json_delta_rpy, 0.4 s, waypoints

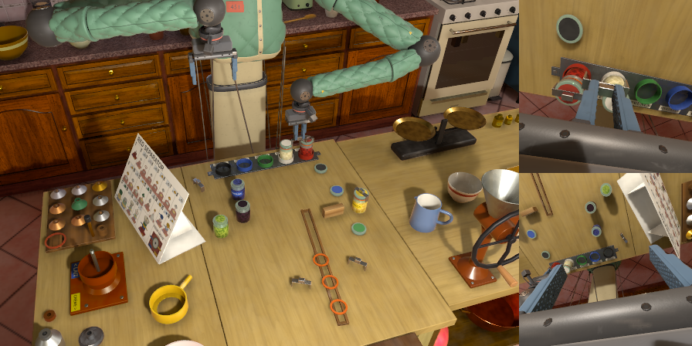R 613 -191 578, 0 0 -100, 0 -100 0, 110. L 406 155 159, 1 0 -100, 6 -100 0, 19. Base. Camera 1899 -335 1297, -74 16 -65, 22 98 0

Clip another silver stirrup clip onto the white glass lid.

{"right": {"position": {"x": 0.0, "y": -1.3, "z": -0.5}, "rotation": {"roll": 0.0, "pitch": -0.1, "yaw": 0.0}}, "left": {"position": {"x": -41.6, "y": -35.6, "z": -11.6}, "rotation": {"roll": 0.0, "pitch": 0.3, "yaw": -0.6}, "grip": 0.00}, "base": {"forward": 0.2, "left": 0.0, "turn_left": 0.0}}
